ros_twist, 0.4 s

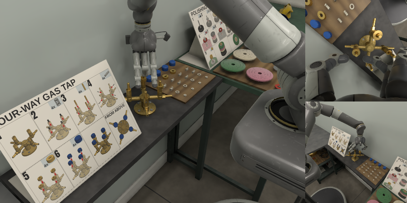R 629 -66 148, 0 1 -100, -70 72 1, 37, tips 0 -31 157, 30 122 159, 0 29 160, -30 125 157. Base. Camera 8 666 727, 49 -62 -61, -79 -62 0

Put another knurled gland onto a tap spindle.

twist: {linear: {x: 0.008, y: -0.161, z: 0.026}, angular: {x: 0.03, y: 0.01, z: -0.40}}
gripper: {position: 0.036}
thumb: {thumb_x: 0.000, thumb_y: 0.000, thumb_z: 0.000}
index: {index_x: 0.000, index_y: 0.000, index_z: 0.000}
middle: {middle_x: 0.000, middle_y: 0.000, middle_z: 0.000}
ring: {ring_x: 0.000, ring_y: 0.000, ring_z: 0.000}
cmd_vel: {linear: {x: 0.000, y: 0.000}, angular: {z: 0.000}}
